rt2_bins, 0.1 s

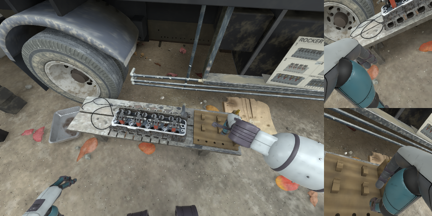R 524 -392 538, 4 -3 -100, 78 -63 5, 12, tips 22 35 152, 23 80 154, 8 54 93. L 282 423 493, 0 0 -100, -100 0 0, 119, tips 21 13 152, 30 -130 154, 6 -130 154. Base. Head -6 55. Camera 257 -7 1190, 57 -6 -82, -10 -100 0

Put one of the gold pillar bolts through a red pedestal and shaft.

0 124 115 128 129 128 124 222 128 128 128 128 128 128 128 128 128 128 128 128 128 128 128 0 128 128 128 128 128 128 128 128 128 128 128 128 128 128
